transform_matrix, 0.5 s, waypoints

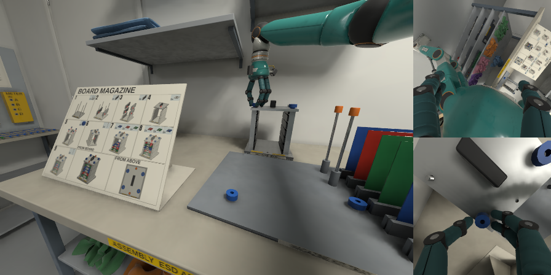R 431 -617 212, 0 0 -100, -90 43 0, 31, tips 0 -25 146, 12 23 147, -12 23 147. L 94 362 85, 40 -71 -58, 61 -27 75, 126, tips 0 75 145, 12 -74 147, -12 -74 147. Base. Head -46 16. Camera 173 -67 230, 67 -69 -28, -72 -70 0
right matrix: -0.431 -0.902 0.000 0.431 -0.902 0.431 -0.003 -0.617 0.003 -0.001 -1.000 0.212; gripper: 0.031; thumb: 0.000 -0.025 0.146; index: 0.012 0.023 0.147; middle: -0.012 0.023 0.147
left matrix: 0.688 0.607 0.397 0.094 0.650 -0.271 -0.710 0.362 -0.324 0.747 -0.581 0.085; gripper: 0.126; thumb: 0.000 0.075 0.145; index: 0.012 -0.074 0.147; middle: -0.012 -0.074 0.147
base: 0.000 0.000 0.000
head: -0.801 0.280

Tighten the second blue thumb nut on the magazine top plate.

right matrix: -0.550 -0.835 0.000 0.431 -0.835 0.550 -0.003 -0.617 0.003 -0.002 -1.000 0.212; gripper: 0.017; thumb: 0.000 -0.020 0.146; index: 0.012 0.014 0.147; middle: -0.012 0.014 0.147
